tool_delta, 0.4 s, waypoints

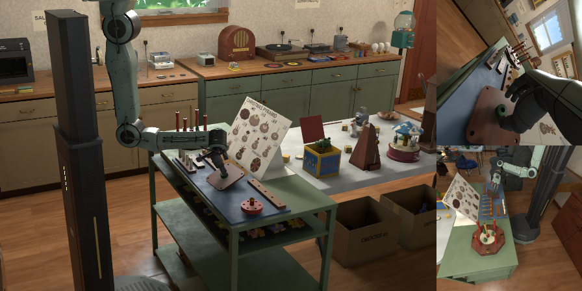R 23 886 1899, 32 92 24, -30 -14 94, 46, tips 19 23 149, 31 89 150, 8 89 150, -13 48 80. Base. Camera 1772, 0 38 92, 100 -1 0

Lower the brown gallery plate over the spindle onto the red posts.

R501499523501500500501t500500500i500500500m500500500r500500500 B500500500
